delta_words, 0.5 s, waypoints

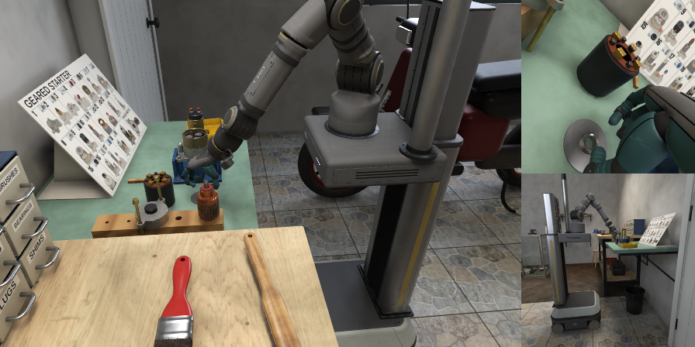R -149 528 775, 0 100 0, -97 0 25, 19, tips 14 17 90, 14 61 91, 5 37 63. Base. Camera 1379, 0 53 85, 100 0 0

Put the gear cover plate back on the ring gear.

R left 1 down 33 tipaway 0 open 1t500500500i500500500m500499500 B500500500
